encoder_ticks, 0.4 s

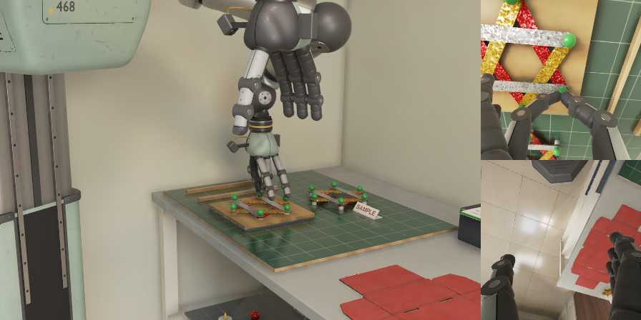R joints 119 11 -114 97 -69 27 85, 514 -23 357, 0 0 -100, 0 100 0, 126, tips 0 -75 145, 23 74 147, 0 74 147, -23 74 147. L joints 71 26 128 115 69 -28 103, 115 531 58, 0 1 -100, -91 42 0, 0, tips 0 8 144, 23 -91 138, 0 -6 147, -23 -91 138. Torso joints 881. Base. Camera 948 -688 487, -58 78 -24, 81 59 0
3407,2172,757,3148,1259,2352,3011,126,0,-75,145,23,74,147,0,74,147,-23,74,147,2861,2340,3506,3362,2838,1726,3223,0,0,8,144,23,-91,138,0,-6,147,-23,-91,138,881,0,0,2048

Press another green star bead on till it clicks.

3408,2174,757,3150,1259,2352,3011,126,0,-75,145,23,74,147,0,74,147,-23,74,147,2873,2339,3502,3416,2862,1718,3169,1,0,2,142,23,-94,136,0,4,143,-23,-93,136,881,0,0,2048
